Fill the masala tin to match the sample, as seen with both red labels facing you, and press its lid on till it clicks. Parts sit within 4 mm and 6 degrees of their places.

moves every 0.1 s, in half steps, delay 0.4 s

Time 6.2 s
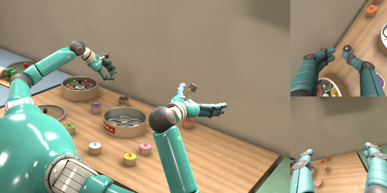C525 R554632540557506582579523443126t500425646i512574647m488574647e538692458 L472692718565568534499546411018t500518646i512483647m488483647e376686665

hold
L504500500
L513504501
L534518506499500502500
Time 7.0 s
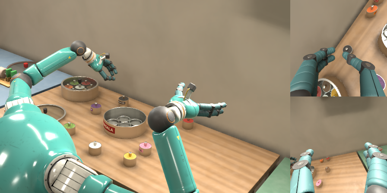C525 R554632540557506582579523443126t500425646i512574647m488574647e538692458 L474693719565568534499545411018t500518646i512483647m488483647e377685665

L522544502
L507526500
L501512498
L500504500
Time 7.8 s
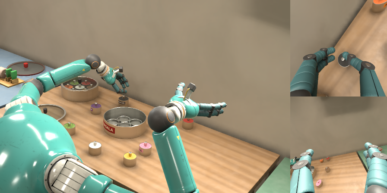C525 R554632540557506582579522443126t500425646i512574647m488574647e538692458 L488710720563570534499545411018t500518646i512483647m488483647e389692667

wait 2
L497506501e501510498
L497514501
L497526501
L497532501
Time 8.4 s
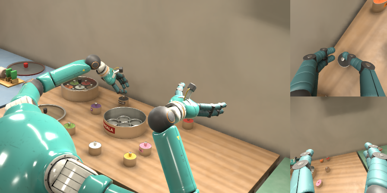C525 R554632540557506582579523443126t500425646i512574647m488574647e538692458 L488710720563570534499545411018t500518646i512483647m488483647e389692667

L497534501
L497530501t500495500i500504500m500504500
L500520500t500494500i500505500m500505500
L500514500i500505500m500505500
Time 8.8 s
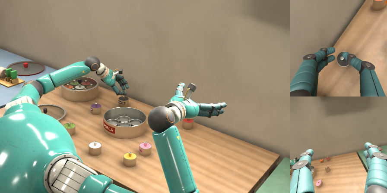C525 R554632540557506582579523443126t500425646i512574647m488574647e538692458 L488714720563570534499545411018t500518646i512483647m488483647e388695666

L500508500t500494500i500505500m500505500
L500504500t500494500i500505500m500505500
Lt500500499i500505500m500501500
Lt500501499i500505500
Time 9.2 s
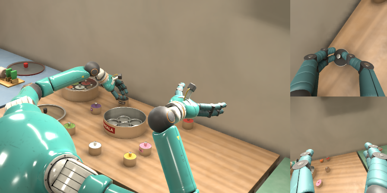C525 R554632540557506582579523443126t500425646i512574647m488574647e538692458 L487719720563570534499545411012t500515646i512486647m488486647e387697666

Lt500497499i500501500m500504499
L500502500t500493498i500502499m500507498
Lt500489497i500504498m500509497
L500500500t500489496i500506497m500511496
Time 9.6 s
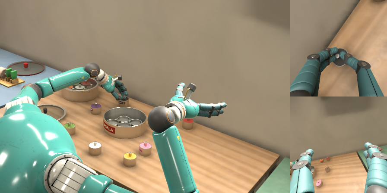C525 R554632540557506582579523443126t500425646i512574647m488574647e538692458 L487720720563570534499545411005t500511646i512491647m488487648e387697666

L500494500
L501480498m500512495
L503464495i500501499
L507446478
L512432460
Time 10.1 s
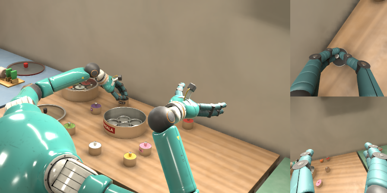C525 R554632540557506582579523443126t500425646i512574647m488574647e538692458 L487721720563570534499545411000t500509645i512496645m488487648e387697666

L518432438
L524446422e511484505
L527462413
L529472407
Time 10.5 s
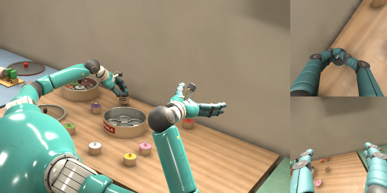C525 R554632540557506582579523443126t500425646i512574647m488574647e538692458 L488713718563570534499545411000t500509645i512498644m488487648e387694666

L530480405
L531492403497500501500
L530500405
L530506410e545516500
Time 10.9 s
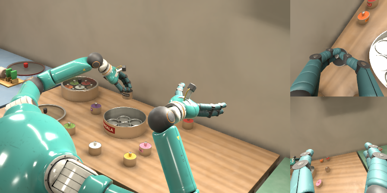C525 R554632540557507582579523443126t500425646i512574647m488574647e538692458 L493701702563570534499545411000t500509645i512498644m488487648e389689667

L524512430500502500500e537520498
L515516455
L506514480
L502512494
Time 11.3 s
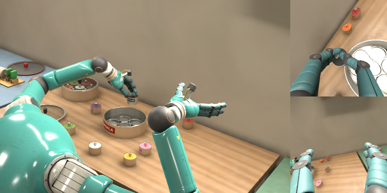C525 R554632540557506582579523443126t500425646i512574647m488574647e538692458 L500699681562570534499544410000t500509645i512498644m488487648e396689668

L500506500
hold
hold
L500510500
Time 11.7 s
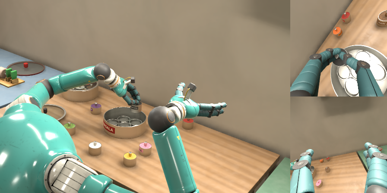C525 R554632540557506582579523443126t500425646i512574647m488574647e538692458 L503701670563570534499545411000t500509645i512498644m488487648e402692668

L501520498
L500536496
L499548497
L500550500
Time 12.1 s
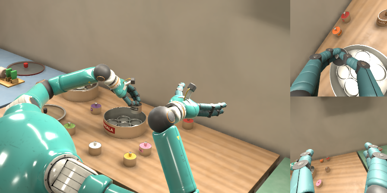C525 R554632540557506582579523443126t500425646i512574647m488574647e538692458 L503702670563570534499545410000t500509645i512498644m488487648e401693668

L500544500
L501534498
L501522498
L500514500t500492497m500513495
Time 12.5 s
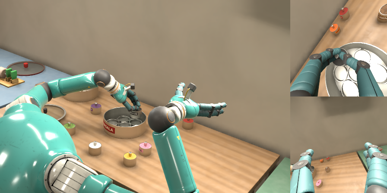C525 R554632540557506582579523443126t500425646i512574647m488574647e538692458 L503711670563570534499545411000t500509645i512498644m488487648e399697667

L500508500t500494498m500510496
L500506500t500498499m500503499
Lt500501500i500499500m500499500
Lt500502499i500497500m500498500
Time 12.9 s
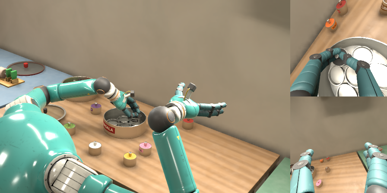C525 R554632540557506582579523443126t500425646i512574647m488574647e538692458 L504717669563570534499545411000t500508645i512498644m488487648e398699666

Lt500503500i500496501m500497500
Lt500504500i500495501m500496500
Lt500509500i500490501m500495499
Lt500509500i500490502m500498499
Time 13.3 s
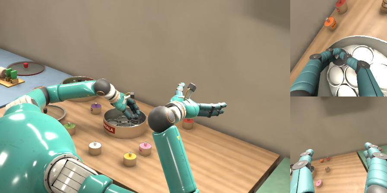C525 R554632540557506582579523443126t500425646i512574647m488574647e538692458 L504719669563570534499545411001t500509646i512498644m488486648e398700666

Lt500509500m500501499
Lt500508501i500495502
L500496500i500497501
L502486501t500507502
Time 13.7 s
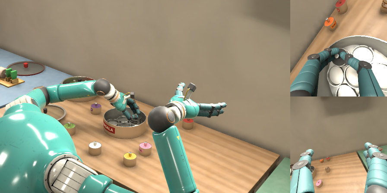C525 R554632540557506582579523443126t500425646i512574647m488574647e538692458 L504719669563570534499545411011t500514645i512490645m488481648e398700666

L512466503500502500500
L527448510500504500500t500499501
L555450521500508500500t500496500
L580462530500512500500t500495500e579496496
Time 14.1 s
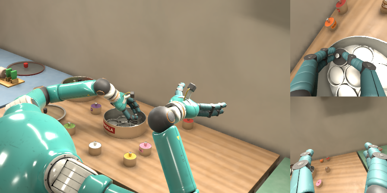C525 R554632540557506582579523443126t500425646i512574647m488574647e538692458 L503718670563570534499545411019t500519645i512484647m488482647e398700666

L594478534500512500500
L599490535501512498500
L598502537501512498500
L593514536501512498500
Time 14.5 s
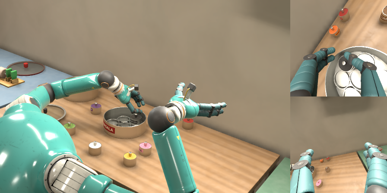C525 R553632540557506582579523443126t500425646i512574647m488574647e538692458 L510709672564570532495544411022t500522646i512483647m488483647e405696667

L573526528501508498500
L547532519
L522524510
L505514503
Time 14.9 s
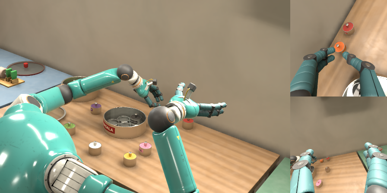C525 R554632540557506582579523443126t500425646i512574647m488574647e538692458 L532707679566571525487544411019t500518646i512483647m488483647e424695664

L499508502
hold
hold
hold
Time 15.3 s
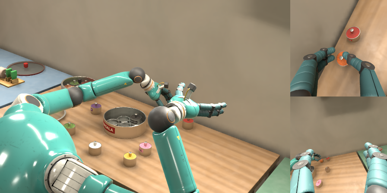C525 R554632540557506582579522443126t500425646i512574647m488574647e538692458 L543712683568570522483544412018t500518646i512483647m488483647e434696660

L500512500
L499522502
L499528502
L500528500t500495500i500505500m500505500
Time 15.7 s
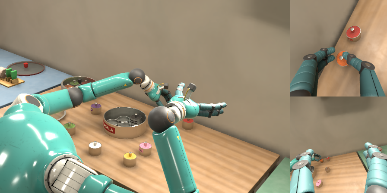C525 R554632540557506582579523443126t500425646i512574647m488574647e538692458 L543713684568570523484544412018t500518646i512483647m488483647e434696660

L500524500t500494500m500506500
L500514500t500494500i500506500m500506500
L500506500t500494500i500506500m500506500
L500506500t500494500i500506500m500501500
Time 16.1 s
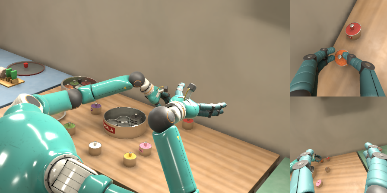C525 R554632540557506582579523443126t500425646i512574647m488574647e538692458 L543718684568570523484544412018t500518646i512483647m488483647e433698660

Lt500500499i500506500m500501499
Lt500498499i500502499m500505498
Lt500495498i500503498m500509497
Lt500491496i500504497m500511496
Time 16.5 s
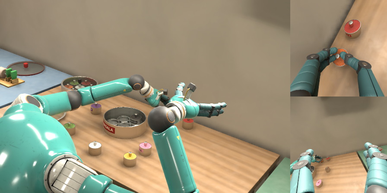C525 R554632540557506582579523443126t500425646i512574647m488574647e538692458 L543720684568570523484544412006t500511646i512490647m488487648e432699660

Lt500490496i500505497m500512496
L501500503e504506498
L500494500t500493497i500501500m500511496
L497478498t500494497
L490458494t500497499i500497501m500509497
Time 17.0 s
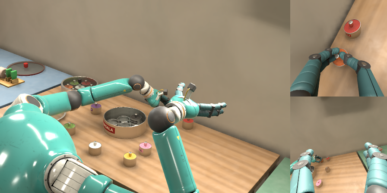C525 R554632540557506582579523443126t500425646i512574647m488574647e538692458 L543721684568570523484544412001t500509645i512496645m488487647e432700660

L472442477m500508497
L452434460500502500500
L436438452t500494497i500500501m500508497
L427448444t500493497i500501500m500509497
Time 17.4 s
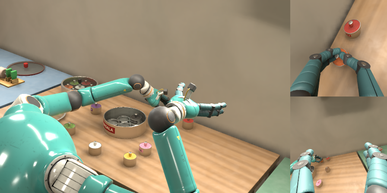C525 R554632540557507582579523443126t500425646i512574647m488574647e538692458 L542718684567570523484544412000t500509645i512497644m488487647e432698660

L421462438t500492496i500502499e445492515
L418472435t500492496i500503498m500511496e445496512
L416482434499500502500t500491496
L418492435i500502499
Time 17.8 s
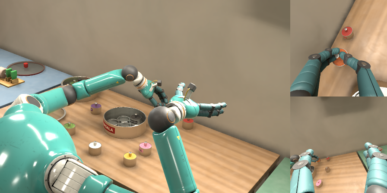C525 R554632540557506582579523443126t500425646i512574647m488574647e538692458 L531704675568570523483545412002t500510646i512495645m488487647e422694665

L435506449m500512496
L456520465
L480520483
L496512495
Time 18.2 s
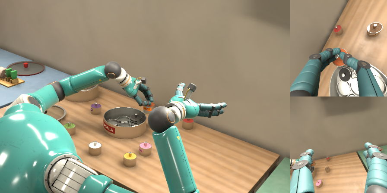C525 R554632540557506582579523443126t500425646i512574647m488574647e538692458 L513698661568570523484545412000t500509645i512497644m488487647e409692667

L500508500
hold
hold
hold
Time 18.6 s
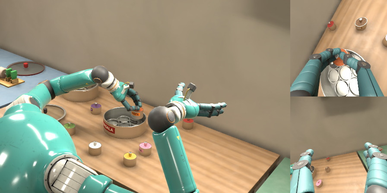C525 R554632540557506582579523443126t500425646i512574647m488574647e538692458 L505701654568570523484545412000t500509645i512498644m488487648e404693668

L500510500
L500520500
L498536499
L500548500
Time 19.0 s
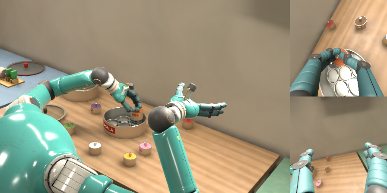C525 R554632540557506582579523443126t500425646i512574647m488574647e538692458 L505702654568570523483545412000t500509645i512498644m488487648e403694668

L500552500
L500546500e488528492
L500534500e493524493
L500522500
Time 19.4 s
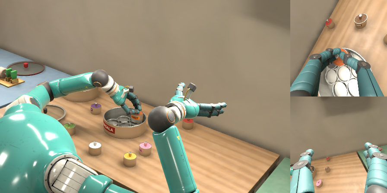C525 R554632540557506582579523443126t500425646i512574647m488574647e538692458 L505707654568570523483545412000t500509645i512498644m488487648e402696667

L498516499
L498516499t500496498m500511496
L498514499t500499500i500501500m500505498
L497514498t500503501i500499500m500501500
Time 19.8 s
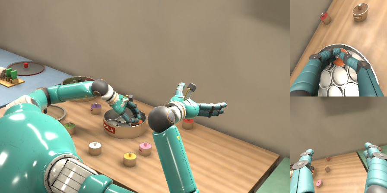C525 R554632540557506582579522443126t500425646i512574647m488574647e538692458 L505716655568570523484545412000t500508645i512498644m488487648e400701666

Lt500505501i500498500m500500499
Lt500507501i500497500m500499499
Lt500509502i500496500m500499499
Lt500515503i500491501m500498498
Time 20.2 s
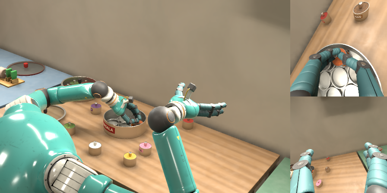C525 R554632540557506582579523443126t500425646i512574647m488574647e538692458 L505717655568569523484545412000t500506644i512497644m488484649e399702665

Lt500518504i500491502m500500498
Lt500520505i500492502m500501498
Lt500521505m500502499
Lt500521506i500497501m500502500
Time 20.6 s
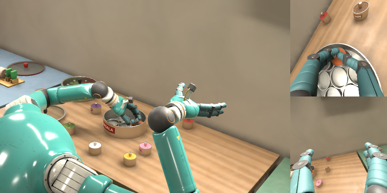C525 R554632540557506582579523443126t500425646i512574647m488574647e538692458 L505718655568569523484545412001t500505642i512493644m488480648e399702665

Lt500521506
Lt500522506
L499518497t500523506m500501500
L502518501492502509500t500524507
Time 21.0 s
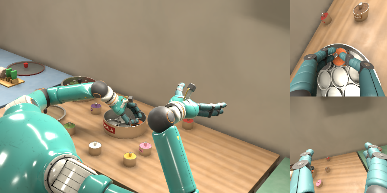C525 R553632540557506582579523443126t500425646i512574647m488574647e538692458 L505717655569569523484545412011t500511642i512485646m488481646e399702665

L503516502485502512500t500512506i500504500m500504500
L503514502485500512500t500504504i500505500m500505500
L503514499489500510500t500500503i500505500m500505500
L503510499494502506500t500498501i500505500m500501500
Lt500501500i500505500m500498500
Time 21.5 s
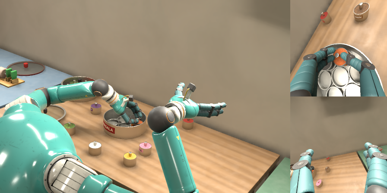C525 R553632540557506582579523443126t500425646i512574647m488574647e538692458 L505717656567571521483542411014t500514643i512484647m488483647e399701666

L499500502i500505500
Lt500502500i500505500
L500500500t500497499i500501499m500502499
Lt500493498i500502498m500505498
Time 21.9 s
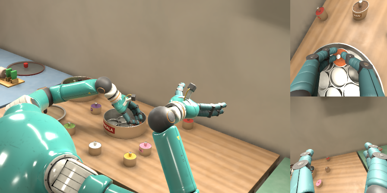C525 R554632540557506582579523443126t500425646i512574647m488574647e538692458 L506718655563576515480535408009t500514646i512489647m488487647e402701666

Lt500490496i500504497m500508497
Lt500491497i500505498m500507498
Lt500496498i500502499m500504499
L500494500t500501500i500499501m500501500
